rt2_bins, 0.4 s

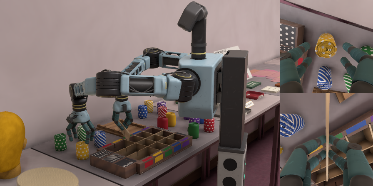R 408 14 923, 3 -4 -100, -78 -62 0, 0, tips 19 -5 131, 19 9 131, -19 9 130, -19 -6 130. L 533 194 916, 0 0 -100, 100 -9 0, 65, tips 19 41 131, 19 -41 131, -19 -41 131, -19 41 131. Base. Camera -239 1597 1536, 32 -91 -25, -94 -33 -2

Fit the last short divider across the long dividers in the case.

0 84 190 127 125 126 193 254 128 128 128 128 128 128 128 128 128 128 128 128 128 128 128 128 128 128 106 128 128 128 128 128 128 128 128 128 128 128 128 128 128 128
